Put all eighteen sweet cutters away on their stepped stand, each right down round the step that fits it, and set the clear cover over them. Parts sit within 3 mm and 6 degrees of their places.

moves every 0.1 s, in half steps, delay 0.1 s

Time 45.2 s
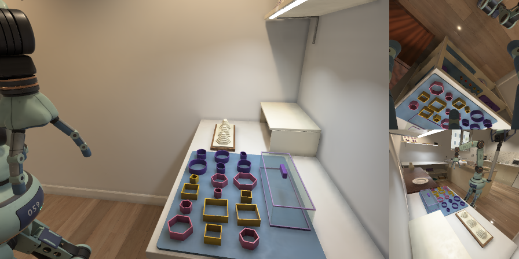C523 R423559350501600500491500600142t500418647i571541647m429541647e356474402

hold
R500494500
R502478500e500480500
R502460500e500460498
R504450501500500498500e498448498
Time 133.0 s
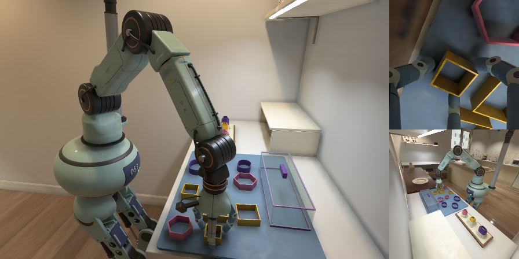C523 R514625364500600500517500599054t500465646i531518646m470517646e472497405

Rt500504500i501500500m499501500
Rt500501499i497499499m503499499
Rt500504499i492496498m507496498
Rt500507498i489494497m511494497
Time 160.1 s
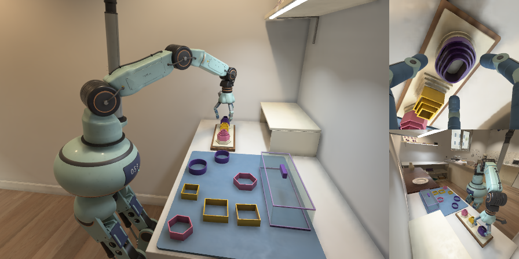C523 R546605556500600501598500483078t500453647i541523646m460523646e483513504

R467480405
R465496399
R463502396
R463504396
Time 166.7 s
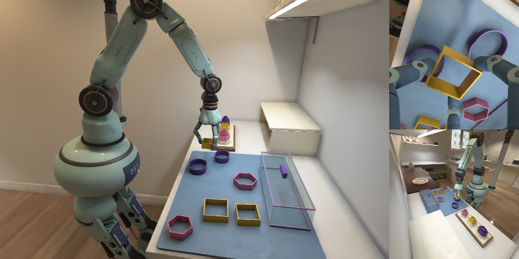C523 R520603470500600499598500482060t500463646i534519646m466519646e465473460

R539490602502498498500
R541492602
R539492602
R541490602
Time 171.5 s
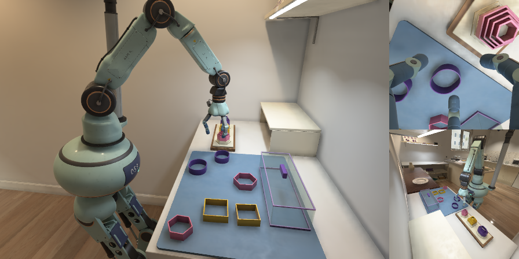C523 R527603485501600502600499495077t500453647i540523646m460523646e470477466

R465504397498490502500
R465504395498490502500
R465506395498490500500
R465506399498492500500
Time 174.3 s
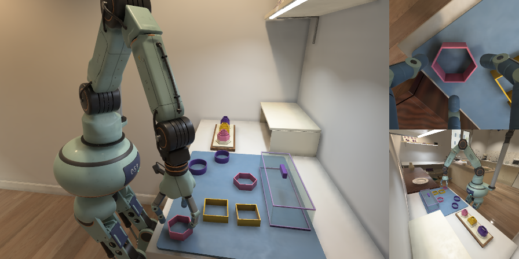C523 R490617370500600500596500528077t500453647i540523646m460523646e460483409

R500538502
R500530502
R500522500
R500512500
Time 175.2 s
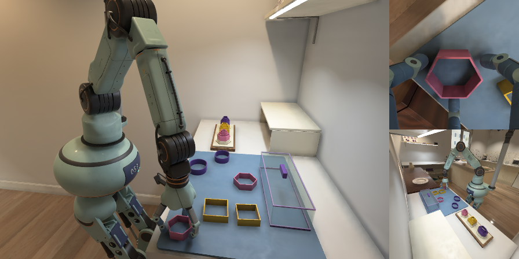C523 R490625370500600500596500528076t500454647i540523646m460523646e463488406

Rt500505500i496498500m504498500
Rt500505500i496498500m504498500
Rt500505499i494497499m506497499
Rt500515496i482490495m518490495
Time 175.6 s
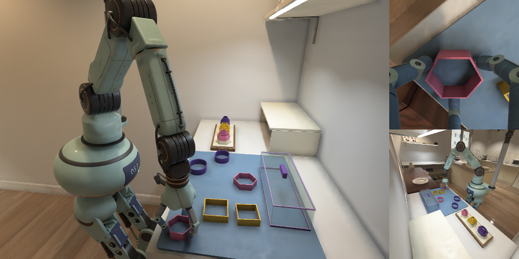C523 R490625370500600500596500528064t500461647i535520646m465520646e463487406

Rt500504499i496498499m504498499
Rt500509498i489494498m511494498
R500496500t500514497i484491496m516490496
R500480500t500512497i485491496m515491496
R501460504t500510498i488493497m512493497
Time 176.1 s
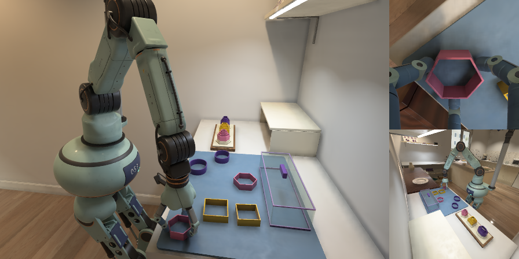C523 R490624370500600500596500528061t500462646i534519646m467520646e462486407

R507440519t500507498i491495498m508495498
R515428541t500505499i494496499m506496499
R525442567t500504499i495497499m505497499
R532464589502498500500i496497499m504497499
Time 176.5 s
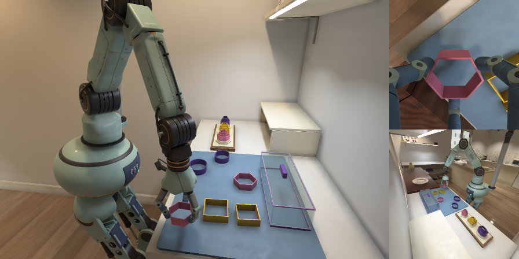C523 R491612374500600499596500528062t500462646i534520646m466520646e458479414

R536480597t500504499
R538488600t500505499i494496499m506496499
R538492600500498500500t500506499i493495498m508495498
R536492599t500507499i492495498
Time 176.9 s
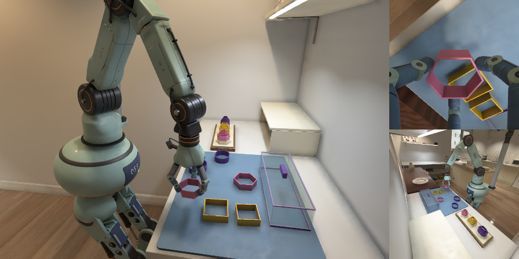C523 R499607395500600500596500528062t500462646i534520646m466520646e458474426

R535492601
R537492602502498500500t500506499
R536490599i493496499m506496499
R536492597t500505499i494497499m505497499
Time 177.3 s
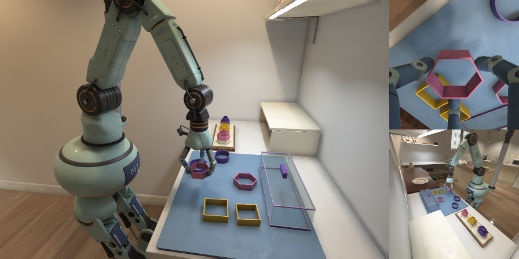C523 R507605420500600499595501530062t500462647i534519646m466520646e460471440

R536492599502498498500t500504499i495497499
R537492602m504497499
R538492600502498500500i496497499
R540492600i495497499m505497499
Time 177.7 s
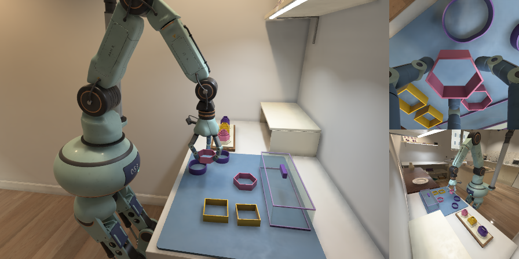C523 R514603439500600499595500531062t500461647i534520646m466520646e462471446

R538492600t500505499i494496499m506497499
R538492600502498498500t500506499m507496499
R537490602
R537490602502498500500
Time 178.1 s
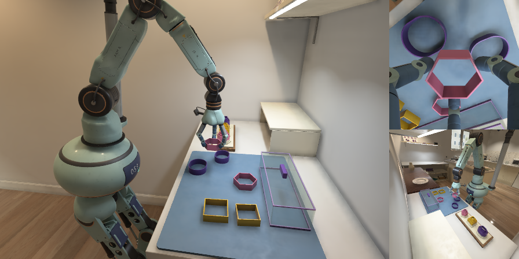C523 R522601463500600499595500532062t500462647i534520646m466520646e466473458

R538492600502498500500t500505499i494497499m505497499
R538492600t500504499i495497499
R536492599t500503499i496498499m504498499
R538494600
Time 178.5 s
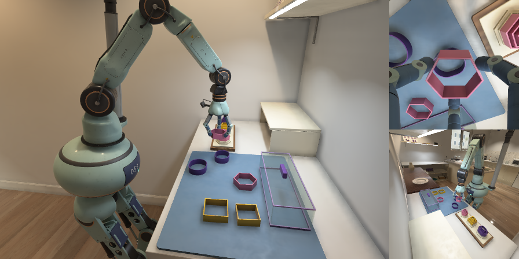C523 R530599486500600500594500533062t500462647i534520647m466520647e470478467

R538500600500498498500i496497499m504497499
R535508593t500506499i493495498m507495498
R526528571502498500500t500508499i491494498m509494498
R517548545i490495498m510494498
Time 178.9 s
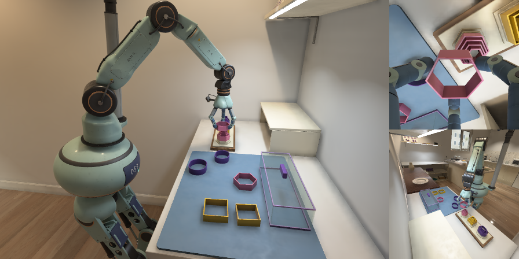C523 R537600507500600499594500534062t500461646i534519646m466520646e476486478

R509548520i491495498m509495498
R503536507t500506498i493496498m507496498
R500518500t500504499i495497499m505497499
R498508498t500503499i496498499m504498499
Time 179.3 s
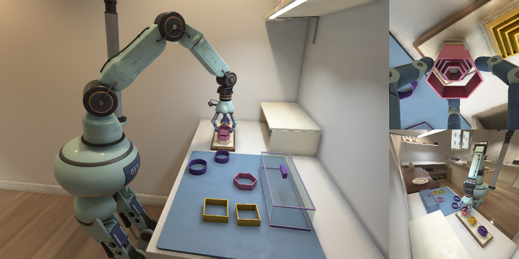C523 R539608511500600500594500534062t500462647i534519646m466520646e479490480

Rt500504499i496497499m505497499
Rt500505499i494496499m507496499
R500502500t500508499i491495498m509495498
R498514500
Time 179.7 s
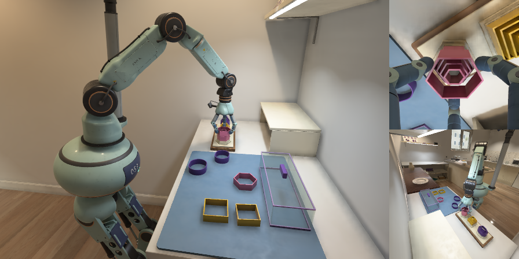C523 R539609511500600500594500534062t500462647i534519646m466520646e480491480

R498526500
R500534500t500505499i493496499m507496499
R500534500t500503499i495497499m505497499
R500528500502500498500t500502499i497498499m503497499
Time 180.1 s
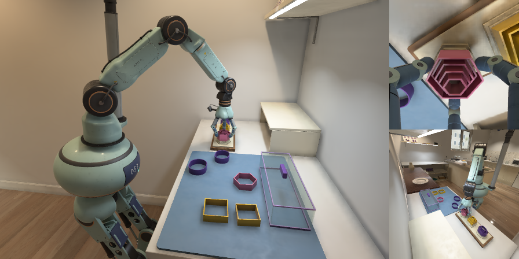C523 R538615511500600500594500534062t500462647i534520646m466520646e481493481

R498520500m502498499
R500510500m503498499
Rt500506499i493496499m508496499
R500500500t500510498i488493497m512493497
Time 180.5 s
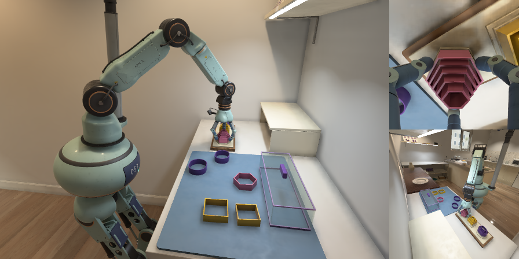C523 R538618511500600501594499534062t500462647i534520646m466520646e483495481

Rt500511498m513493497
Rt500507498i491495498m509495498
Rt500502500i497498500m503498500
Rt500498500i501501500m499500500
Rt500496500i503502500m497502500
Rt500495500i504503500m495503500
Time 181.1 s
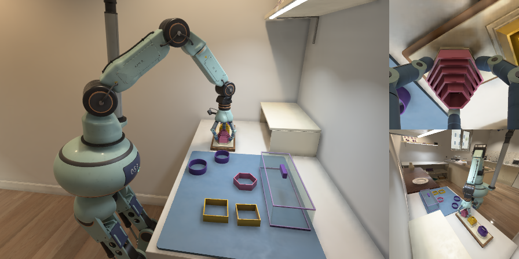C523 R538618511500600501594499534063t500461647i535520646m466520647e483495481

Rt500489500i509505500m490506500
Rt500491500i507504500m492504500
Rm495502500
hold
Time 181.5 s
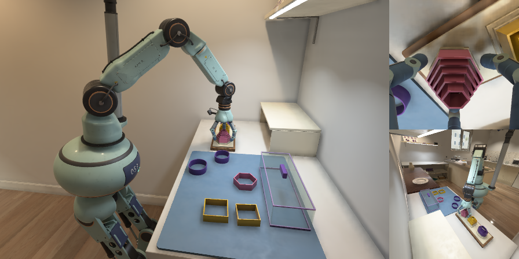C523 R538618511500600501594499534084t500450647i543525646m457525647e483495481

hold
R500496500
R500480498
R499458496500498500500
R495438479498494500500
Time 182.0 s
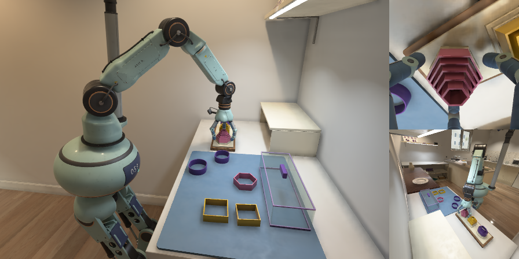C523 R538615510500600501594499534085t500449647i543525646m456525647e481492480

R491430456498490500500
R484454424500482502500
R480490403500472502500
R481512395500466502500
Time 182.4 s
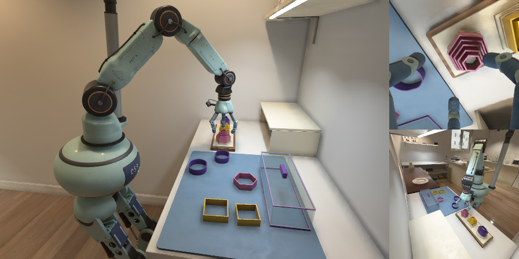C523 R536604498500600501590499544085t500449647i543525646m456525647e475483471

R479520395498466502500
R481528410498472500500
R484534426498478500500
R492534454498486500500
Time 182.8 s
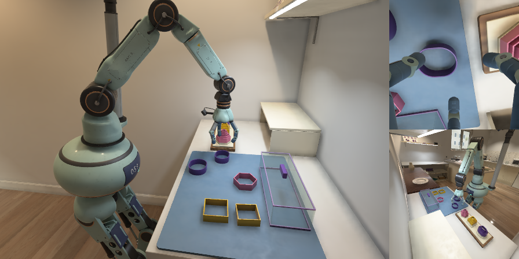C523 R532609477500600501577499564085t500449647i543525646m456525647e476482463

R496530475
R497518491500498500500
hold
hold
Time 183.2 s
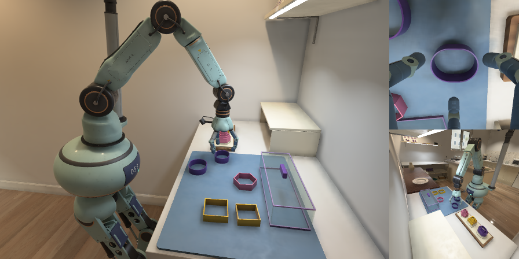C523 R531614472500600500574500568085t500449647i543525646m456525647e478484461

R500512500
R500526500
R500536500
R502538500
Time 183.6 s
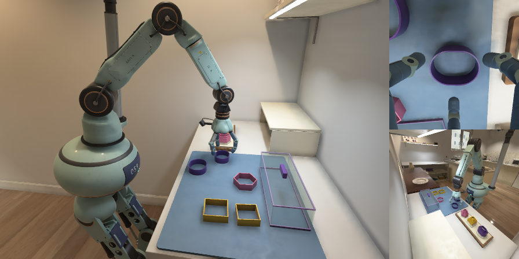C523 R531618472500600500574500568085t500449647i543525646m456525647e481487462

R500532500
R500522500
R500512500
hold
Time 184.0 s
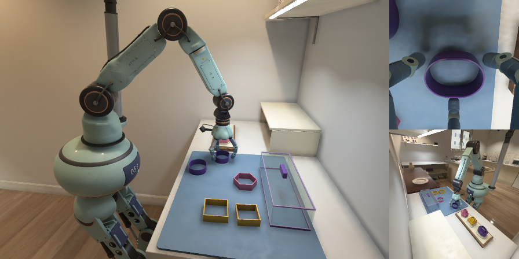C523 R532624472500600500574500567085t500449647i543525646m456525647e483490462

hold
hold
Rt500505500i496497500m505498500
hold
Rt500505500i496498500
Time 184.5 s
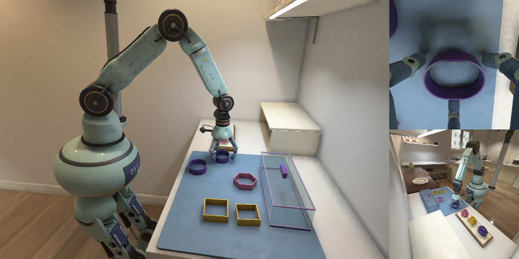C523 R532624472500600500574500568079t500453647i541523646m459524647e483490462

Rt500501500i499500500m501500500
Rt500509498i488494498m512493498
Rt500503500i497498500m503498500
Rt500510499i488493498m512493498
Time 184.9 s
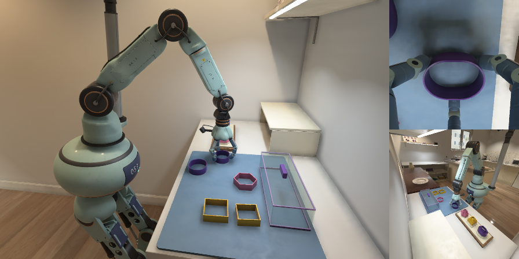C523 R532624472500600500574500568071t500456646i537522646m463522647e483490462

Rt500518496i479488494m522487494
R500488500
R500468500t500512497i485491496m515491496
R500444510t500508499i490494498m510494498
R504424525t500505499i493496499m507495498
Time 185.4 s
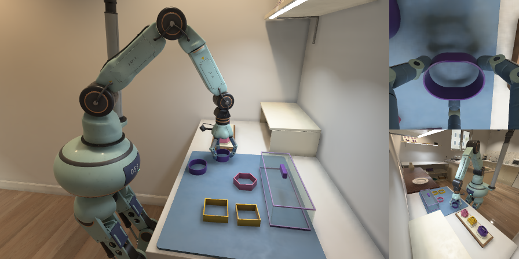C523 R532620472500600500574500568068t500458646i536521646m464521646e480486462

R510422548500498502500t500503499i495498499m505497499
R515440578t500502500i497499500m503498500
R518462596500496500500
R521478605500496500500t500505499i494497499m507496499
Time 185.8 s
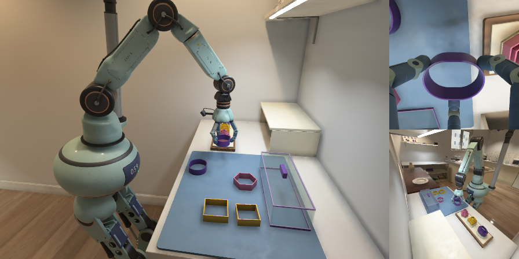C523 R534605485500600500573500568071t500456646i537521646m463522647e474482468

R520484609500496500500t500506499i493496499m508496498
R520486607500494500500
R520486607502494500500t500505499m506496499
R520486607502494500500t500504499i495497499m505497499
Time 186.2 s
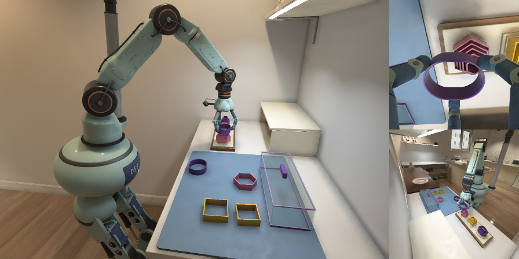C523 R538601509500600499570501571070t500457646i537521646m463522646e476487479

R520486609
R520486607502496498500i495498499m505497499
R520486609502494498500i494497499m506496499
R520486607t500506500i492496499m507496499
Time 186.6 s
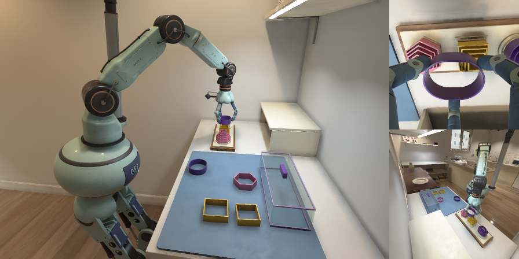C523 R542598532500600500568500574070t500457646i537521646m463522646e478495491

R521492605500496500500t500506499m508495498
R519502605500496500500
R515524590502496498500t500505499i494497499m507496499
R510550559502496498500t500504499i495497499m505497499
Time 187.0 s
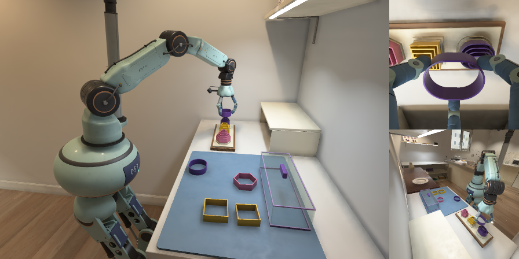C523 R545597556500600499565501576070t500457646i537521646m463521646e481512504

R507558528
R505548509
R502530500t500505500i494497499m507496499
Rt500506500i492496499m508496499
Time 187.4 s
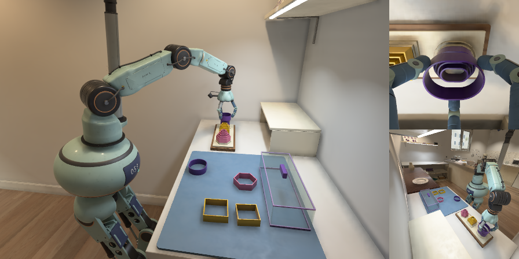C523 R546608561500600500564500577070t500457646i537521646m463522646e483520508

R500502500t500506499i492496498
Ri493496499m507496499
Rt500504499i495497499m505497499
Rt500502500i497498500m504498500
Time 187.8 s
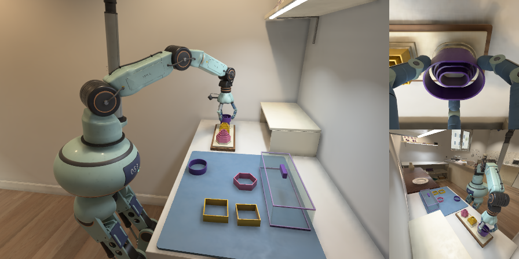C523 R546609561500600500564500577070t500457646i537521646m463522646e483520508

R500500502500500502500
R500508502t500503499i495498499m505497499
R500522500t500505499i494497499m506496499
R500532500
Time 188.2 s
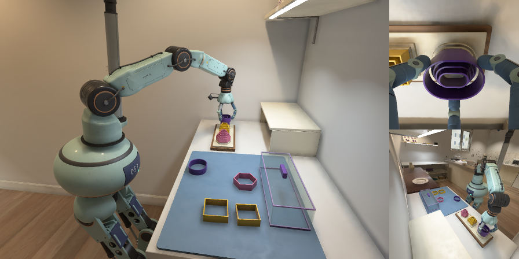C523 R546610562499600500564500577070t500457646i537521647m463522647e483522508

R498536500i493497499m507496499
R500530500
R500522500
R500514500i494497499
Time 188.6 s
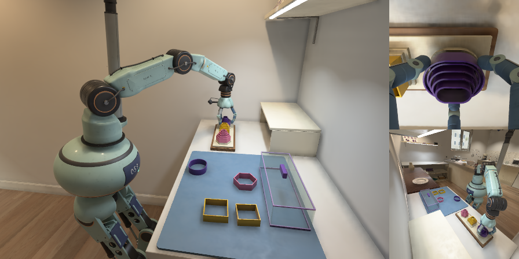C523 R546617562499600500564500577070t500457646i537521647m463522647e484525509

hold
hold
Rm506497499
hold
Rt500502500i497499500m503498500
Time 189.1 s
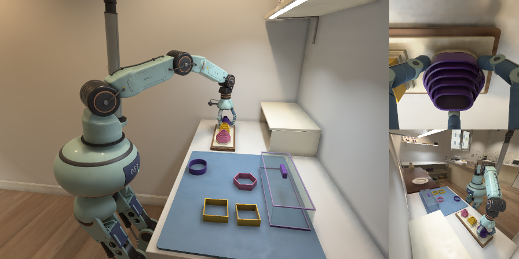C523 R546618562499600500564500577072t500456646i538522647m462522647e484525509

Rt500501500i500500501m501500500
Rt500498500i502501500m498501500
Rt500496500i503502500m496502500
Rt500493500i506503499m494503500
Rt500495500
Ri503502500
hold
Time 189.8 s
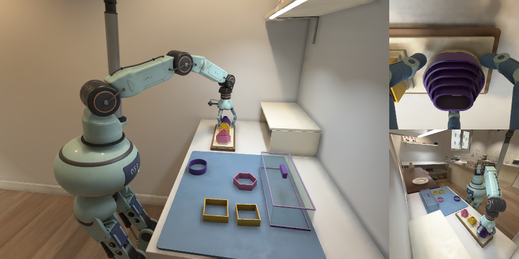C523 R546618562499600500564500577084t500450646i543525646m457525647e484525509

R500490500
R500470500
R500446488
R499428469500498500500
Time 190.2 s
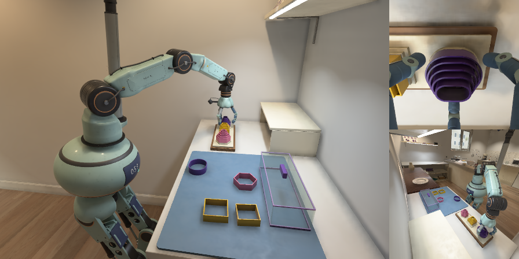C523 R546612561499600500564500577085t500450646i543525647m456525647e484521507

R497432445500496500500
R496456416500494502500
R495482398500492502500
R496496394500492500500
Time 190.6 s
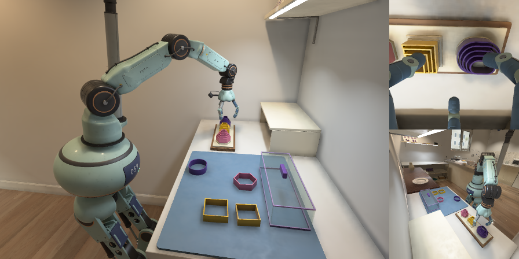C523 R546602544499600501561500579085t500450646i543525647m456525647e482504497

R494502391500490500500
R494504393500490502500
R494504391498490502500
R494504391498490500500
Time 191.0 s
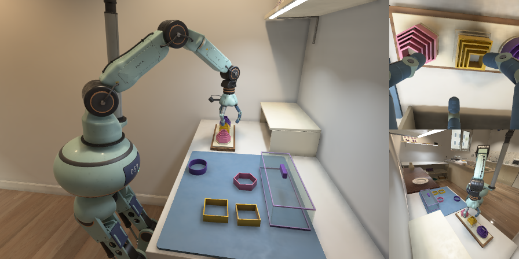C523 R545603520499600501555500584085t500450646i543525647m456525647e481494484

R496504394500488500500
R496504394500488502500
R496504392498488502500
R496504394498488500500
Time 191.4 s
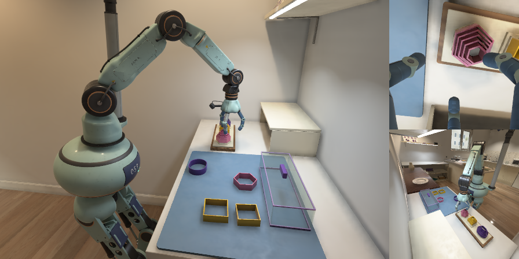C523 R544604500499600501548500588085t500450646i543525647m456525647e480489475

R494504391498488500500
R494504391498486500500
R496504394500486500500
R496504394500488500500
